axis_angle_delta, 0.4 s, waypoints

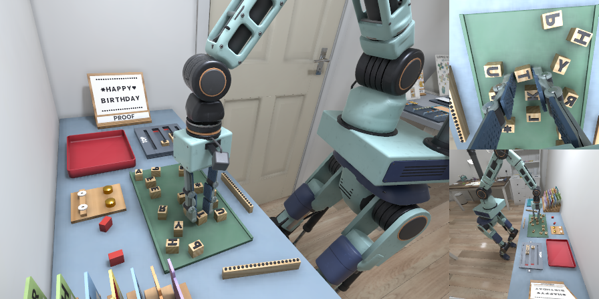R 484 127 43, -1 1 -100, 88 48 0, 30. Base. Camera 546 547 427, -21 -85 -48, -98 19 9

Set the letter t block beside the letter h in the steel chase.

position: 0.0 0.0 0.0; rotation: 0.01 -0.01 1.00 0.5; gripper: 1.3
base: 0.0 0.0 0.0
